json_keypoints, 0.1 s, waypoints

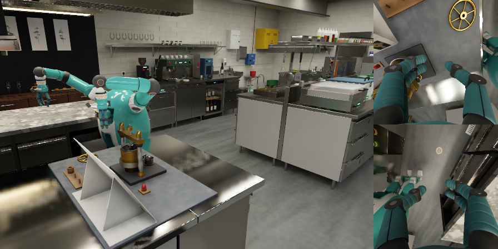R 364 -381 257, -1 -1 -100, 16 -99 1, 37, tips 0 -28 145, 12 26 147, -12 27 147. L 415 378 251, 0 1 -100, -61 -79 -1, 36, tips 0 27 145, 12 -26 146, -12 -26 147. Base. Camera 1219 1501 658, -78 -55 -30, -58 82 0
{"right": {"points": [364.9, -380.7, 377.2, 359.5, -353.1, 257.1, 368.9, -409.8, 257.4], "thumb": [0.0, -27.9, 145.5], "index": [11.5, 26.4, 146.7], "middle": [-11.5, 26.8, 146.6]}, "left": {"points": [415.4, 377.0, 371.2, 397.9, 356.1, 251.1, 432.2, 400.7, 251.5], "thumb": [0.0, 27.1, 145.3], "index": [11.5, -26.3, 146.4], "middle": [-11.5, -26.3, 147.0]}, "base": [0.0, 0.0, 0.000]}

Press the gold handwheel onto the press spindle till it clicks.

{"right": {"points": [365.2, -381.9, 377.5, 359.8, -354.0, 257.4, 369.3, -411.1, 257.6], "thumb": [0.0, -28.2, 145.4], "index": [11.5, 26.5, 146.6], "middle": [-11.5, 26.7, 146.6]}, "left": {"points": [422.6, 317.7, 326.9, 402.0, 300.2, 206.7, 443.3, 337.9, 207.1], "thumb": [0.0, 26.9, 145.3], "index": [11.5, -26.2, 146.5], "middle": [-11.5, -26.1, 147.0]}, "base": [0.4, -0.1, 0.000]}
